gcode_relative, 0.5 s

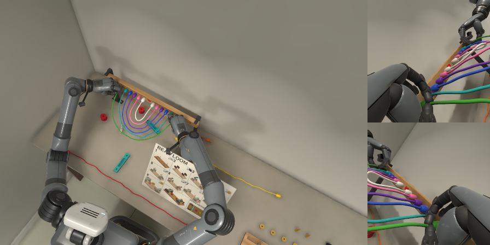R 654 -4 261, 39 45 -81, 64 51 58, 0, tips 17 38 107, 24 50 109, 6 45 63, -14 43 57. L 676 305 267, 41 -45 -79, -45 66 -61, 0, tips 17 -37 108, 24 -50 109, 6 -45 63, -14 -43 57. Base. Camera 93 -249 1465, 43 14 -89, 43 -90 7

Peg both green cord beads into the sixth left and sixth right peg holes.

T1 G91 G1 X11.0 Y-1.3 Z2.9 A0.0 B-3.2 C-2.0 S0.3
T2 G91 G1 X10.6 Y-1.5 Z-0.3 A0.0 B0.0 C0.0 S0.2
M100 (base) -0.2 0.0 0.1
